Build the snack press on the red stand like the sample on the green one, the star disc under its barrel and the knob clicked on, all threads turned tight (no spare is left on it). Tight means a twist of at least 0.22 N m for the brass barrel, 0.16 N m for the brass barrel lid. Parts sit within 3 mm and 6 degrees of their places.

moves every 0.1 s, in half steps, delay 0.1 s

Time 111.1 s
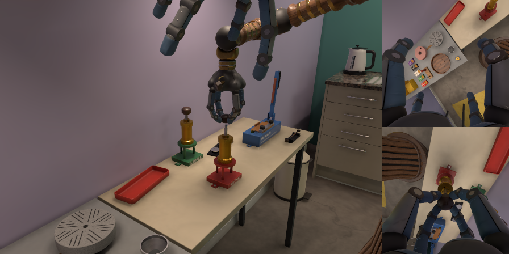C521 R533591509500600500458500591034t500474678i527500678m500527678r473500678e600510588 L509511384464590524554499584195t500610679i610500679m500390679r390500679e521451468

R501500498
R502506497500500503500
R504510498
R504510501
R503508500
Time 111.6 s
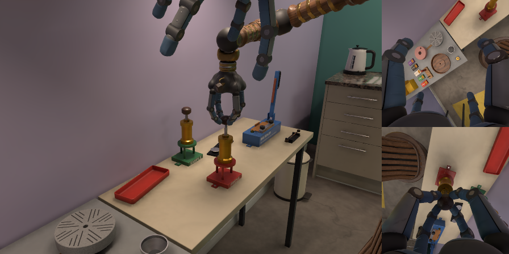C521 R533593509499600500458500591034t500474678i527500678m500527678r473500678e600511588 L508511383464590524554499584195t500610679i610500679m500390679r390500679e521451468

R503510500
R503510500
R503510500e495500496
R503510500
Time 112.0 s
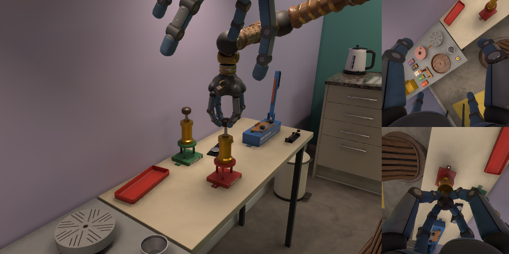C521 R533595509499600500458500591034t500474678i527500678m500527678r473500678e600512588 L508511383464590524554499584195t500610679i610500679m500390679r390500679e521451468

R501510498
R501510498
R503508500
R503510500
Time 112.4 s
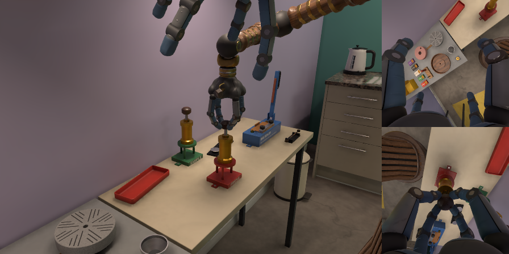C521 R533597509499600500458500591034t500474678i527500678m500527678r473500678e600512587 L509511383464590524554499584195t500610679i610500679m500390679r390500679e521451468

R503514500
R503514500
hold
hold
R501508498t500509496i485500493m500485493r515500493
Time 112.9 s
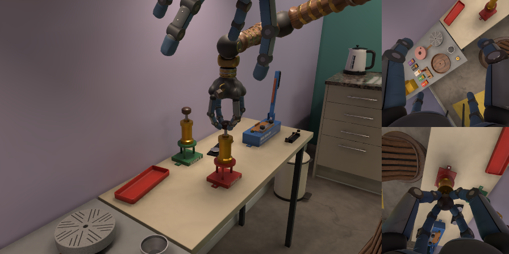C521 R533598509499600500458500591034t500474678i526500678m500527678r473500678e601513587 L509511383464590524554499584195t500610679i610500679m500390679r390500679e521452468

R501502498t500501500i499500500m500499500r501500500
R501500498500498500500t500499500i501500500m500501500r499500500
R501496498t500499500i501500500m500501500r499500500
R503476500t500498499i502500499m500501499r499500499
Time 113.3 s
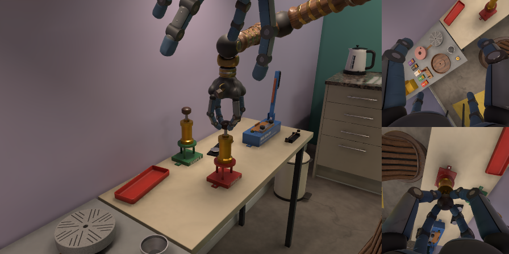C521 R533597509500600500457500590038t500472678i528500679m499529679r471499679e600513587 L508511384464590524554499584195t500610679i610500679m500390679r390500679e521452468

R504452501502502501500t500498499i502500499m500502499r498500499e495472509
R510438513504502508500t500491500i510500500m500509500r491500500
R522442527508500516500t500489501i511500501m501510501r489500501
R536468554513500528500
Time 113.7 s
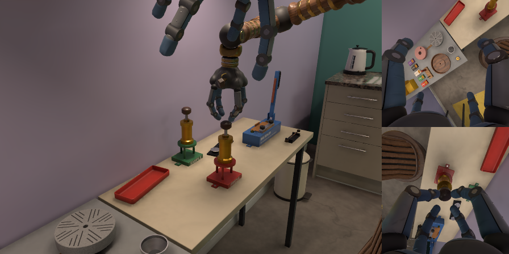C521 R534587511495600502458496591049t500465678i534500678m499534678r466500678e601508590 L508511383464590524554499584195t500610679i610500679m500390679r390500679e521451468

R548494577518502538500e589486558
R553514584520502542500m500502500e600488557
R550524581520500542500e597486549
R549530580519500541500e606498541
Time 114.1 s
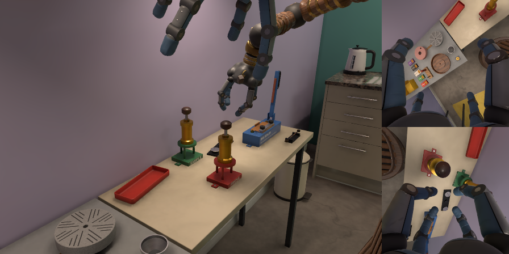C521 R543587528467593515463472589061t500459679i540500679m500540679r459500679e619504601 L509511384464590524554499584195t500610679i610500679m500390679r390500679e521451468

R552534582518500538500e619510534
R548534577513500528500e612506526
R542532569507500513500e591492521
R532526556e563486514
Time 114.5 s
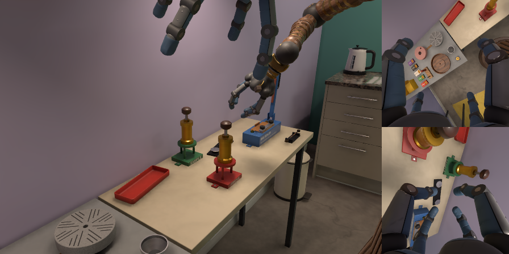C521 R553594546446580525472455585062t500459679i540500679m500541679r459500679e644505609 L509511384464590524554499584195t500610679i610500679m500390679r390500679e521451468

R521518537502500501500e538488507
R511510519
R503502505
hold
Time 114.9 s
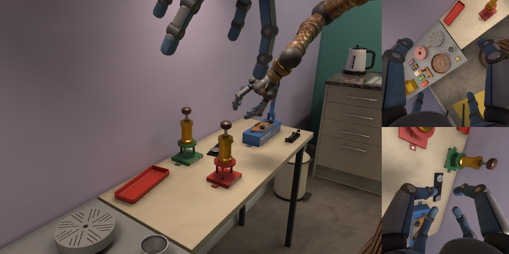C521 R556597553445579526472454584062t500459679i540500679m500541679r459500679e655503611 L509511384464590524554499584195t500610679i610500679m500390679r390500679e521452468

hold
hold
hold
hold
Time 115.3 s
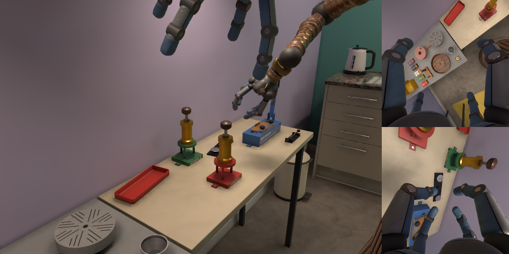C521 R556597553445580526472454584062t500459679i540500679m500541679r459500679e655502611 L509511384464590524554499584195t500610679i610500679m500390679r390500679e521452468

hold
hold
hold
hold
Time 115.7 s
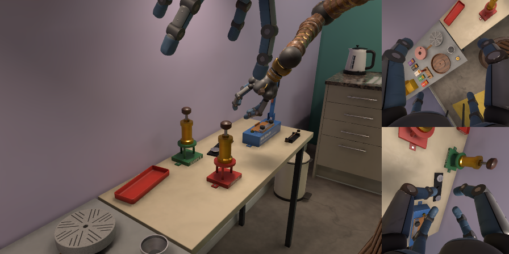C521 R556597553445580526472454584062t500459679i540500679m500541679r459500679e655502611 L509511384464590524554499584195t500610679i610500679m500390679r390500679e521452468

done
